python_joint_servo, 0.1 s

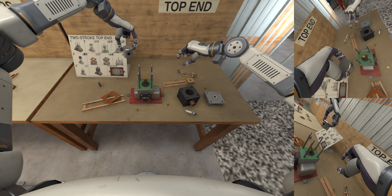R joints 73 58 -64 96 103 -38 -22, 638 -184 265, 33 38 -87, 56 66 50, 17, tips 15 24 124, 15 69 126, 7 43 74, -10 41 66, -21 39 60. L joints 108 28 -95 65 120 -67 -29, 660 96 323, 0 0 -100, -44 90 0, 46, tips 15 -14 124, 24 -76 126, 7 -76 125, -10 -42 58, -21 -41 53. Torso joints 703. Base. Head 0 50. Camera 127 0 570, 64 0 -77, 0 -100 0
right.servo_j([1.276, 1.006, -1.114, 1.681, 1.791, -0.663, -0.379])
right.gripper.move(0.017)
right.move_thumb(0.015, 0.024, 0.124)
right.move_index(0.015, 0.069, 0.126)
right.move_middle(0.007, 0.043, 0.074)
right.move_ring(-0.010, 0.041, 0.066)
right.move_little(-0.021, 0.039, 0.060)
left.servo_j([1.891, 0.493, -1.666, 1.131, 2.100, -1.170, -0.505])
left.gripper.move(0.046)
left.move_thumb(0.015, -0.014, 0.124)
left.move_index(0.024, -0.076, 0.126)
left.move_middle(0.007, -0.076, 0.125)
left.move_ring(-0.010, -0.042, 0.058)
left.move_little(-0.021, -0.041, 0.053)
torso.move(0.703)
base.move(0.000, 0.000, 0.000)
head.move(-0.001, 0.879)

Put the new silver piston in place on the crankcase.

right.servo_j([1.278, 1.007, -1.113, 1.682, 1.792, -0.664, -0.378])
right.move_thumb(0.015, 0.024, 0.125)
right.move_index(0.015, 0.070, 0.125)
left.servo_j([1.871, 0.409, -1.632, 1.143, 2.151, -1.193, -0.599])
left.gripper.move(0.031)
left.move_thumb(0.015, -0.020, 0.124)
left.move_index(0.024, -0.073, 0.125)
left.move_middle(0.007, -0.073, 0.124)
left.move_ring(-0.010, -0.042, 0.059)
torso.move(0.702)
head.move(-0.002, 0.879)
